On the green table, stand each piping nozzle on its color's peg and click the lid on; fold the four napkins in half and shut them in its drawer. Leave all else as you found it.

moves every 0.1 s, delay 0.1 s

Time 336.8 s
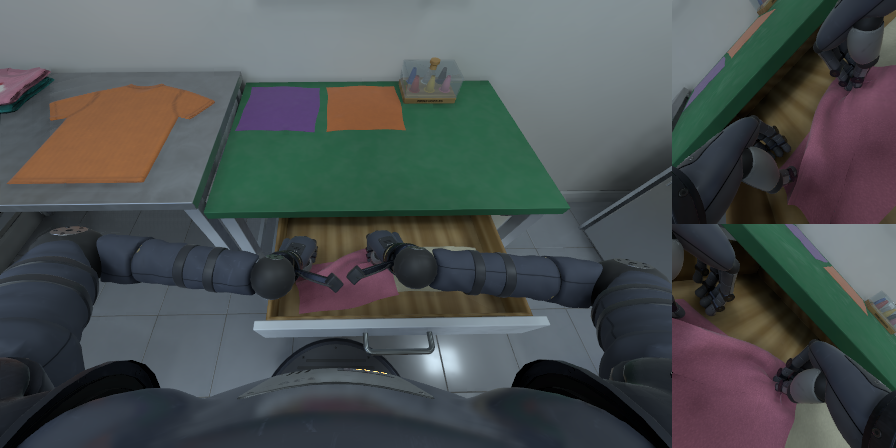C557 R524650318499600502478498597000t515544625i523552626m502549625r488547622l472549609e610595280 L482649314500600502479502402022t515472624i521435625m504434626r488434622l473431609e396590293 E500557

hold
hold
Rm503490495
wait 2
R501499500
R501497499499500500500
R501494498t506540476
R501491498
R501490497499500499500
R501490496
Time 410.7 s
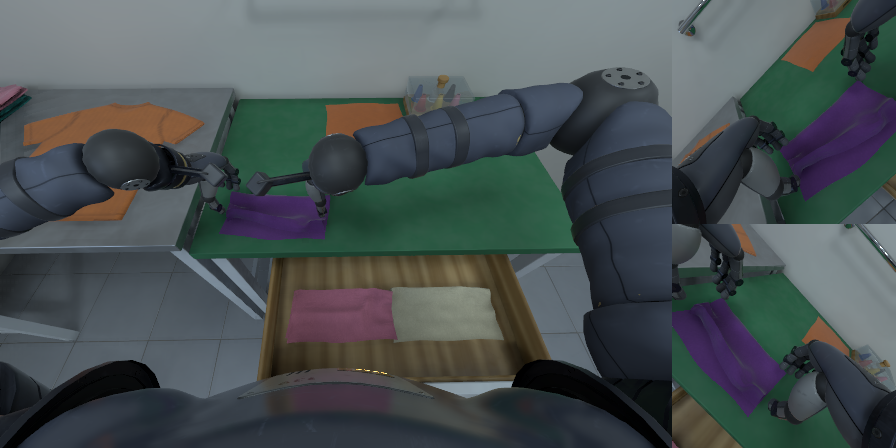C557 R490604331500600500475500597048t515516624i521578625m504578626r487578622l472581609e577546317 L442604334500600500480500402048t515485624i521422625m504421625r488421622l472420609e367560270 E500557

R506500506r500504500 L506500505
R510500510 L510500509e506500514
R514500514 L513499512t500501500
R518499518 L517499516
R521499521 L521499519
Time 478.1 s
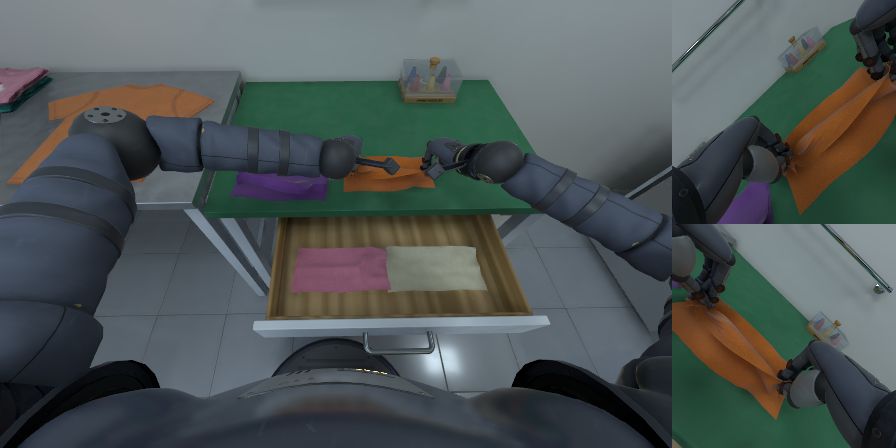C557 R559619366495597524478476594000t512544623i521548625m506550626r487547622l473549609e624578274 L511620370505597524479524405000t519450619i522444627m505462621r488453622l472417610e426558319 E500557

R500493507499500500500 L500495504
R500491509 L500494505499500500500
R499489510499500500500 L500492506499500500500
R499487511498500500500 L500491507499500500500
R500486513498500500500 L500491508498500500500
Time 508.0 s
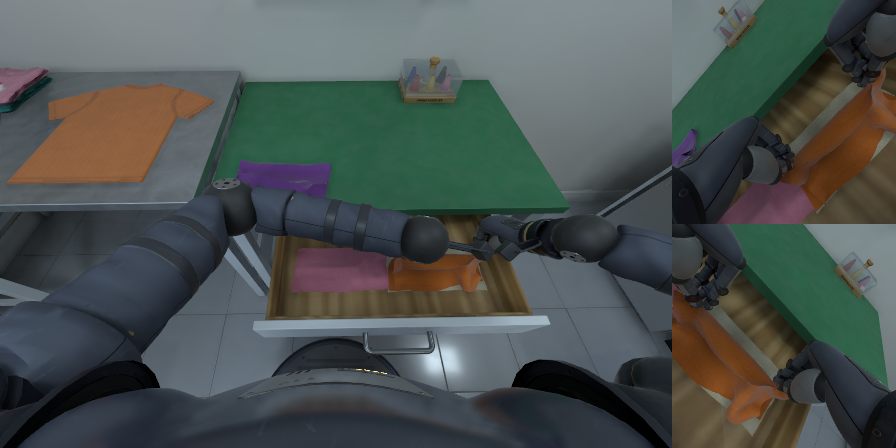C557 R584635317501600492477508597000t513546624i522551626m501550625r487547622l472549609e638553241 L540635317498600492479492403000t516460624i522449626m504453626r487453622l472451609e455587311 E500557

R500511511503500500500 L499511510504500499500e497513494
R500511510503500501500 L499511509e497514492
R500510509 L499511508502500500500e498511494
R501509508 L500510508
R500508507501501500500 L500508506
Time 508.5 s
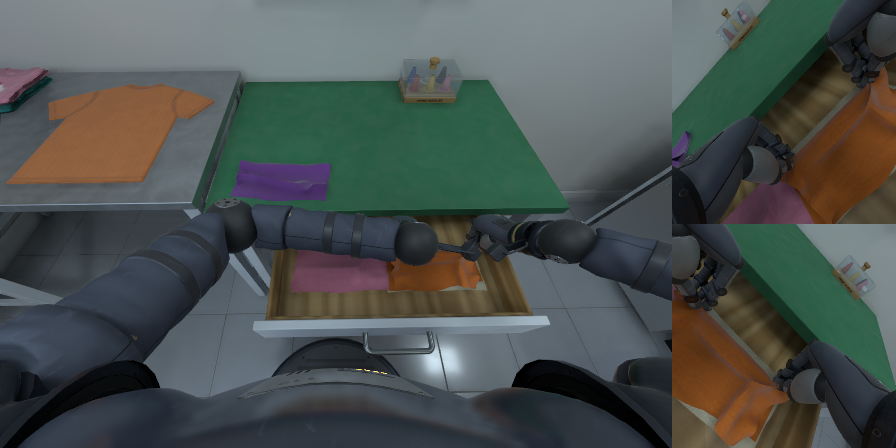C557 R584641322501600497477503597000t513546624i522550626m501550625r487547622l472549609e637557245 L540641321499600497479497402000t516460624i522449626m504453626r487453622l472451609e454592308 E500557

R500506505 L499506505501500499500
R500504503501500500500 L499505504
R500503502 L499503502
R500502502 L500501501
hold
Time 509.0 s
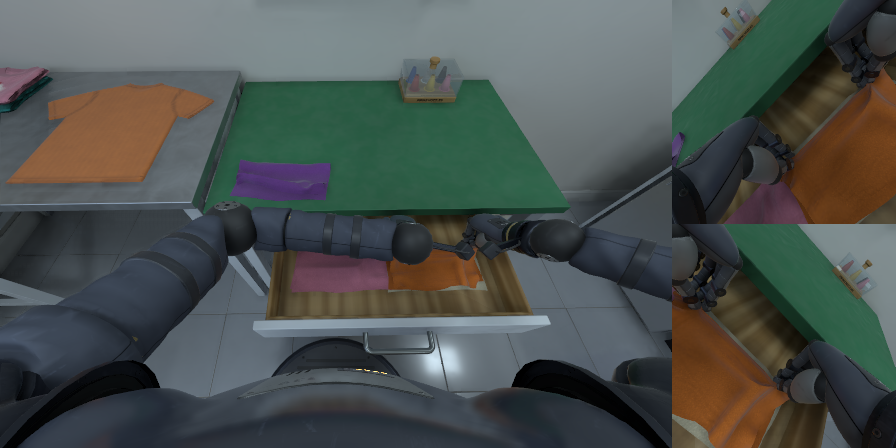C557 R584644325500600498478502597000t513546624i522550626m501550625r487547622l472549609e637559247 L540644324500600498479498402000t516460624i522449626m504453626r487453622l472451609e454593308 E500557

L500500500
hold
Rr500501500 Lt505462478m501511493
Rt506526486i497485493m503494496r500506500l499505501 Lt503473486i497515493m500504496r499495500l499495501
Rt503500498i499502499m502507499r500510500l499512501 Lt500495497i499496500m500490499r500490500l499488501
Rt501482500i498515500m502516500r499518500l500519500 Lt500512501i500491499m500483501r499481500l500482501
Rt501478501i496517500r501513500l501516500 Lt500517501i503487499m501486500r500486500l501487500
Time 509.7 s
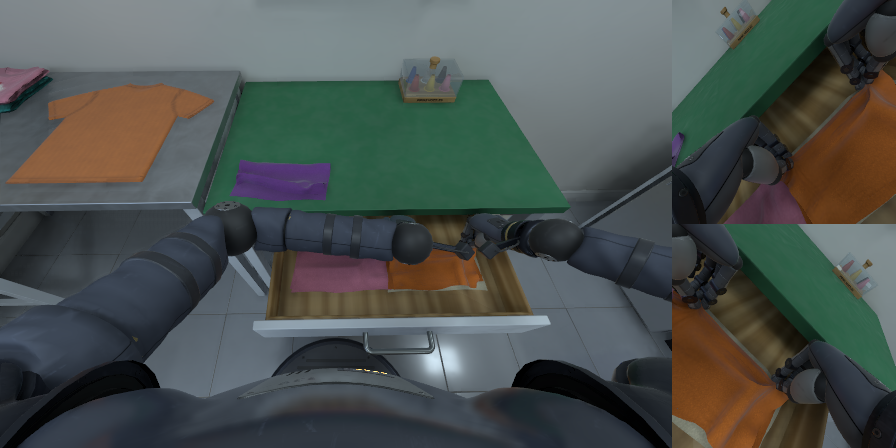C557 R584644325500600498478502597000t514545623i525553626m503555625r487554622l471557610e637559247 L540644324500600498479498402000t516458623i518444626m504448625r487446622l471443610e454593308 E500557

Rt501478501i498516499m501512500r501509500l501509499 Lt499518501i502486499m501486500r501491500
Rt500492501i499507500m500504500r501506500l501504500 Lt499508500i501491500m500493500r501495500l501495499
Rt500499500i499501500r500504500 Lt500501500i501497500
Rl500501500
L500500500i500501500
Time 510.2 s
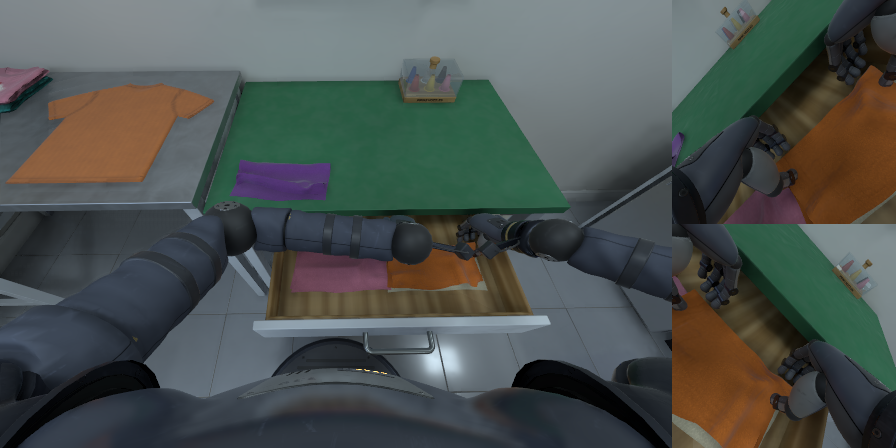C557 R584644325500600498478502597029t515525624i521569625m504568625r488568622l473570610e637559247 L540644324500600498479498402028t515475624i521431625m504432625r488432622l472430609e454593308 E500557

Rt500501500 L500501500
R500501500
hold
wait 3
R500500499
hold
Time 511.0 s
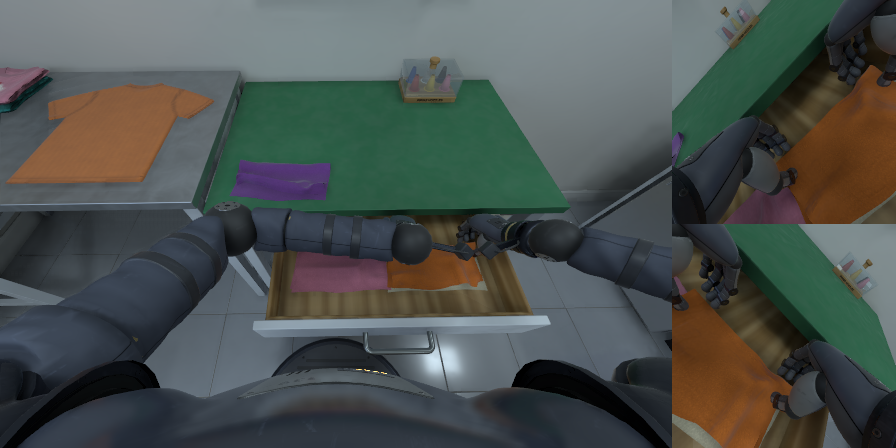C557 R584644325500600498478502597027t515526624i521568625m504568625r488569622l472570609e637559247 L540644324500600498479498402027t515474624i521432625m504432625r488432622l472429609e454594307 E500557

L500501500
hold
hold
hold
R500497499 L500497499
R500495498 L500494498
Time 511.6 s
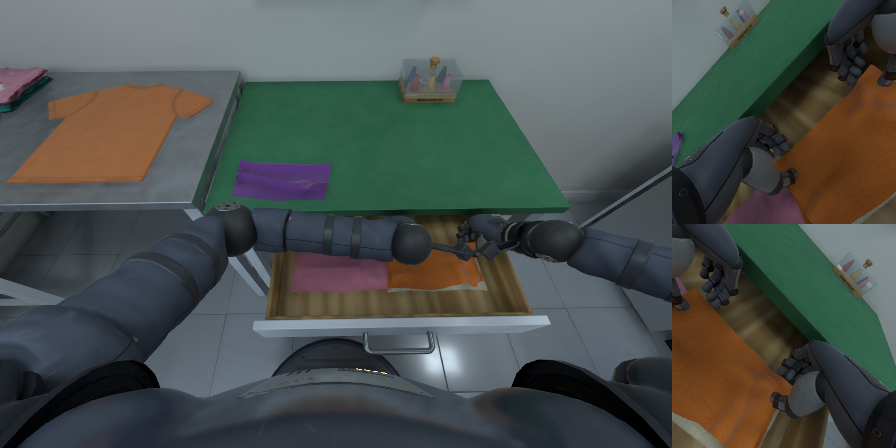C557 R584644324500600498478502597027t515526624i521568625m504568625r488569622l472570609e637559247 L540645324500600498479498402027t515474624i521432625m504432625r488432622l472429609e454594307 E500557

R500492498 L500491497
R499489497 L500489497
R499486496499500500500 L500486496499500501500
R500484495r500499500l500499500 L500484495i500499500r500501500l500501500
R500483495498500499500t500505499i500497499m500499499 L500483495498500500500t500496500i500501500m500501500
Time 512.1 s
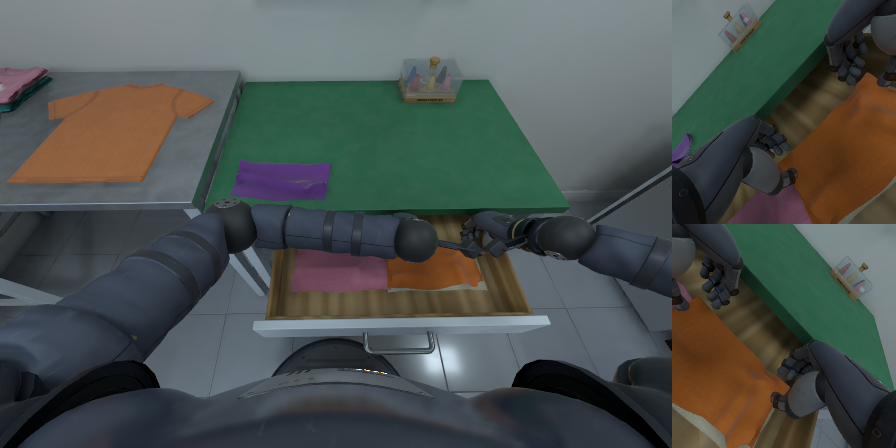C557 R584639323501600497478503597027t515526624i521568625m504568625r488569622l472570609e637557245 L540639322499600497479497402027t515474624i521432625m504432625r488432622l472429609e454592308 E500557

R499482495497500499500t500499500i500499500m501500500 L500482496497500500500t500499500e502491504
R499482496497500500500t500503500i500498500m500499500 L500482496497500501500t500495499i500502500m500502500
R500482497498500500500t500506499i500497500m500498500 L500482496498500501500t500501500i500501500m500501500
R500483496498500499500t501511498i500495499m500497500 L500483496498500501500e503487507
R500483496498500499500t500497500i500502500m500500501 L500484497498500501500e502480510
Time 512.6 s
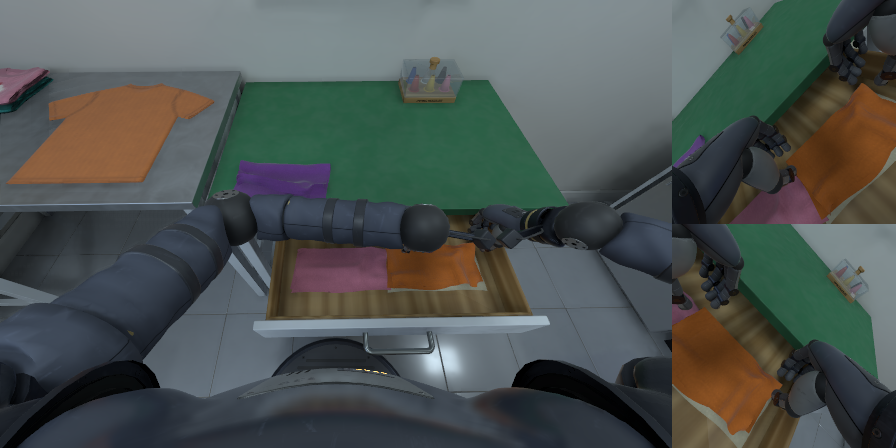C557 R584628320502600493478507597017t515533623i521563625m504566625r488568622l472569609e638552241 L540628320498600493479492403023t515472624i521434625m504433625r488433622l472430609e456587311 E500557

R500486497498500500500t500494501m500501500 L500486497498500500500e502480509
R500489498498499500500 L500489497498500500500e501485506
R500492499 L500492498e500488505
R500495499499500500500 L500494499e501490504
R500497499 L500497500e501494502
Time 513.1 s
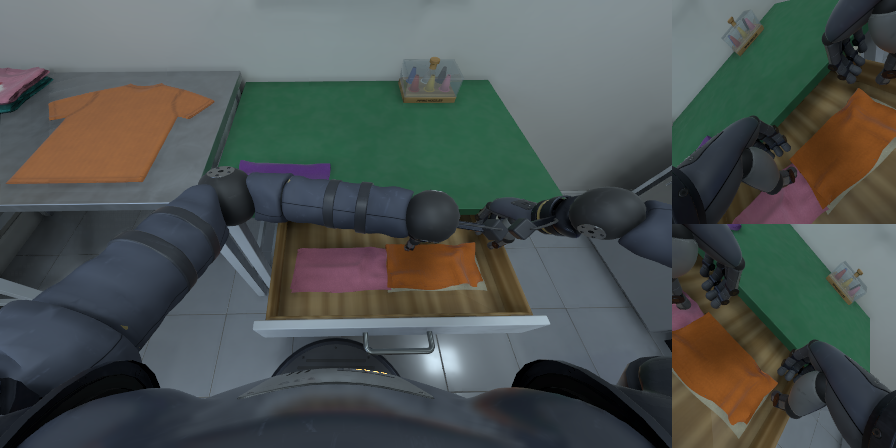C557 R584622319502599490477510597024t515527624i521567625m504567625r488568622l472569609e638550239 L540622318498599490479490403024t515473624i521434625m504433625r488433622l472430609e456578315 E500557

hold
hold
hold
R499501499t500498500i500501500m500501500r500501500l500501500 L497498500t500498500m500501500l500501500
R499502499 L493496500t500494499i500503500m500502500
R498503498 L488494501t500500501i500500501m500501500
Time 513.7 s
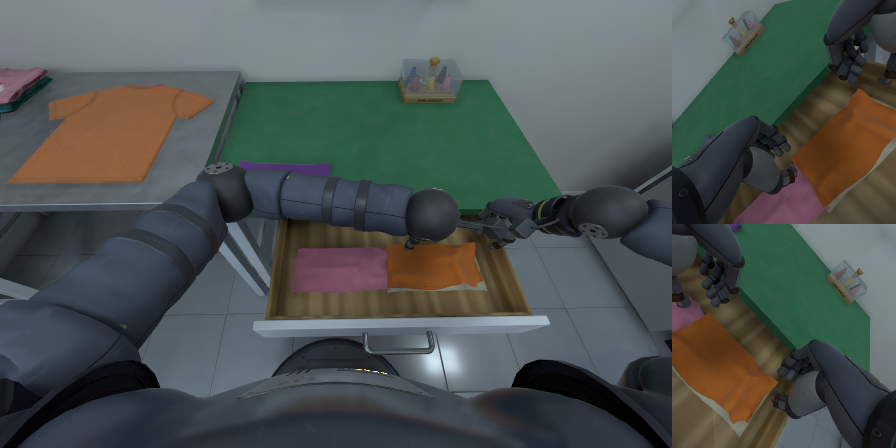C557 R584623318502599490477510597026t515526624i521568625m504567625r488568622l472570609e638550239 L539622318498599490479490403021t515471624i521434625m504434625r488433622l472431609e455578315 E500557

R497504497 L483493501t500502500m500499500
R497505496501500500500 L478491501i500499500m500499500
R497506495 L475489501
R496507495 L470487501501500500500
R495508495501500500500 L466486503e466491503
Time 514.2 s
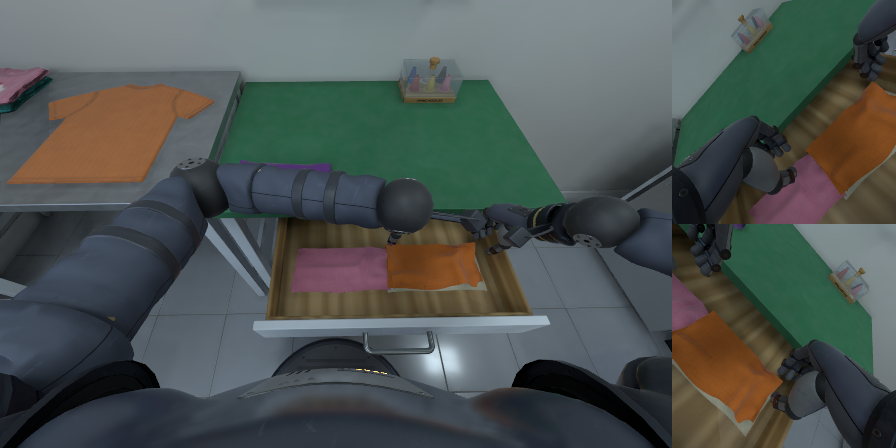C557 R582626316502600491477510597027t515526624i521568625m504568625r488569622l472570609e638550239 L526616319498600491479491403024t515473624i521434625m504434625r488433622l472431609e443577316 E500557

R494509494 L463486507
R494510494501500500500 L461487511500500500500
R494510495502500500500 L461490515501500500500
R495510495502500501500 L462492519
R495510495502500501500 L463493520501500500500
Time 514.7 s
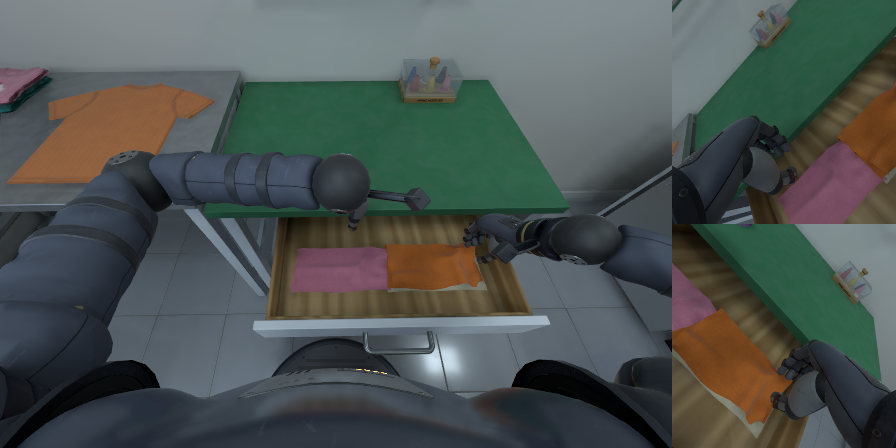C557 R579631313501600493477507597027t515526624i521568625m504568625r488569622l472570609e638552240 L506610326499600493479492403024t515473624i521434625m504434625r488433622l472431609e421572315 E500557

R495509496502500500500 L463493520e462489489
R495509495502500500500 L463494520501500500500
R495510495502500501500 L463493521
R494510496502500501500 L463493520501500500500
R495509496502500500500 L463494520502500500500
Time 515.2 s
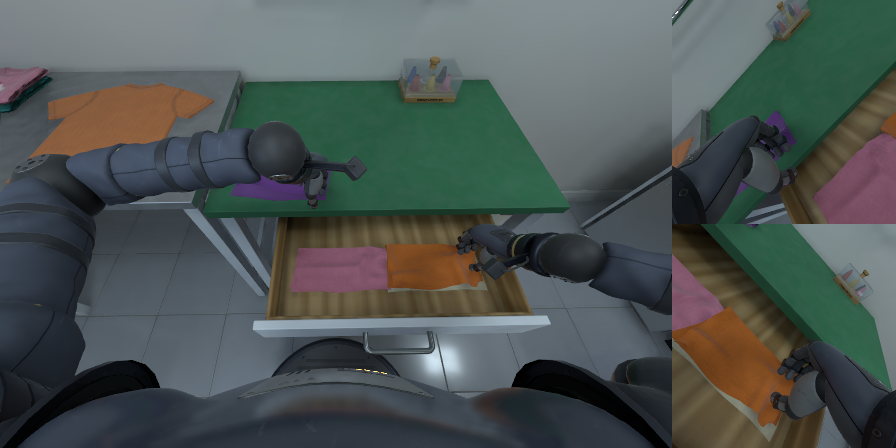C557 R577636311500600497477503597027t515526624i521568625m504568625r488569622l472570609e638553241 L485606338499600494479494402024t515473624i521434625m504434625r488433622l472431609e400567307 E500557

R495509497502500500500 L463494521
R495509496502500500500 L464494522501500500500
R496510496502500501500 L465495524502500500500e477492482
R496509497 L467497525e480491484
R497510497501500500500 L468499528502500499500
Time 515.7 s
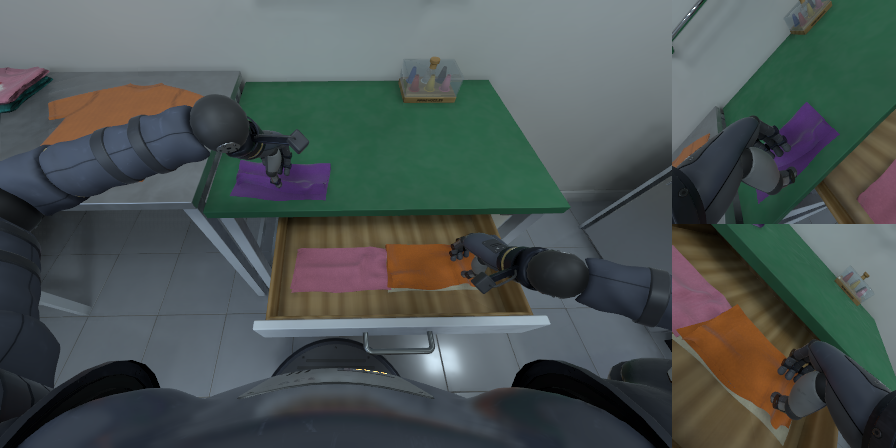C557 R574642310499600501477499597027t515526624i521568625m504568625r488569622l472570609e637556243 L466603351499600497479497402024t515473624i521434625m504434625r488433622l472431609e386564297 E500557

R497510497502500500500 L469500529
R498509497 L470500528502500500500
R499508498502500500500 L473499526
R499506499 L476500523502499500500
R499506499501500501500 L480500520
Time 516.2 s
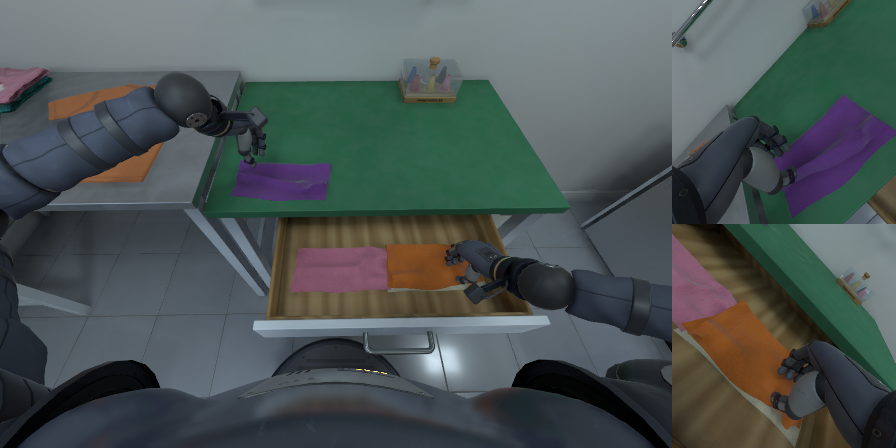C557 R573646308499600504477496597027t515526624i521568625m504568625r488569622l472570609e637559244 L451603366500600500479500402024t515473624i521434625m504434625r488433622l472431609e382563292 E500557

R499505499 L483500516501500500500
R499504499501500500500 L487500513
L491500509501500500500
R500501499 L495500506
R500501499 L497500503
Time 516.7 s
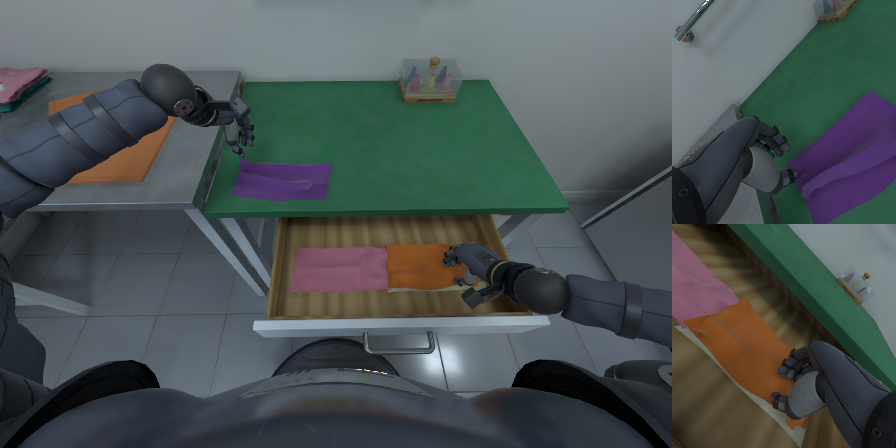C557 R572648308499600505477495597027t515526624i521568625m504568625r488569622l472570609e637560244 L444603373500600501479501402024t515473624i521434625m504434625r488433622l472431609e381563292 E500557

hold
hold
hold
R502500501
R504500502
R505500502
